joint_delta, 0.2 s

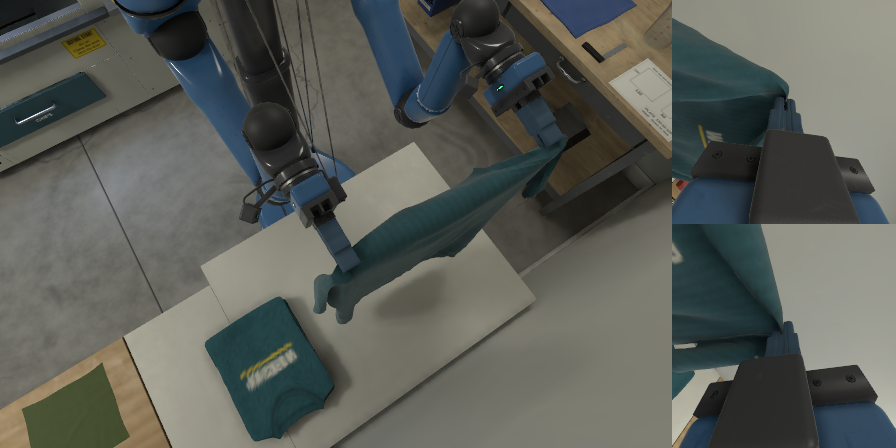R joints -5 50 126 -6 -98 -90, 660 -187 725, 98 -1 -21, 21 0 98, 3. L joints -4 50 125 -3 -98 90, 663 191 726, 98 -1 -21, 21 0 98, 2. Torso joints 818. Base. Camera 742 -258 1243, -25 16 -95, 53 85 0

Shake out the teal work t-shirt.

R500500500500501500497 L500500500499501500498 B500500500
